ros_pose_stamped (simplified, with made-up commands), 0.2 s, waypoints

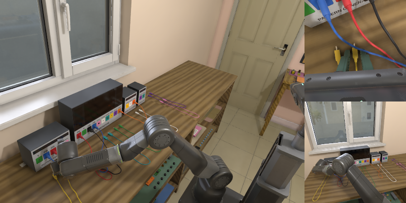R 649 425 15, 41 -13 -90, -30 -95 0, 24. Base. Camera 7 811 851, 42 -74 -52, -83 -55 11
pose: {position: {x: 0.6494, y: 0.4245, z: 0.0154}, orientation: {x: 0.965, y: -0.149, z: 0.216, w: 0.033}}
gripper: {position: 0.0238}
base: {forward: 0.0000, left: 0.0000, turn_left: 0.000}

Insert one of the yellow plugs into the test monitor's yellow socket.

pose: {position: {x: 0.6495, y: 0.4243, z: 0.0157}, orientation: {x: 0.965, y: -0.148, z: 0.215, w: 0.033}}
gripper: {position: 0.0000}
base: {forward: 0.0001, left: 0.0000, turn_left: 0.000}
